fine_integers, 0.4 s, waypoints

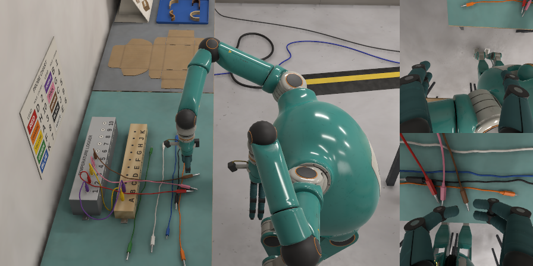R 444 -77 64, 0 0 -100, 11 -99 0, 23, tips 0 -21 130, 12 19 130, -12 19 131. L 224 291 350, 0 -1 -100, 0 -100 1, 126, tips 0 75 145, 12 -74 147, -12 -74 147. Base. Camera 348 1209 1449, 3 -73 -69, -100 -4 0
44445,-7718,6446,-31355,-1717,71,2258,0,-2081,12958,1152,1879,13028,-1151,1896,13056,22387,29078,34986,31365,5,-55,12610,0,7513,14545,1152,-7406,14654,-1151,-7406,14654,0,0,0

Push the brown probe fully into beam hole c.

44794,-6945,1406,-31025,-4930,103,2249,0,-2241,12967,1152,1920,13039,-1151,1967,13098,22373,29073,34910,31408,9,-1,12610,0,7515,14544,1151,-7406,14654,-1151,-7406,14654,0,15,1
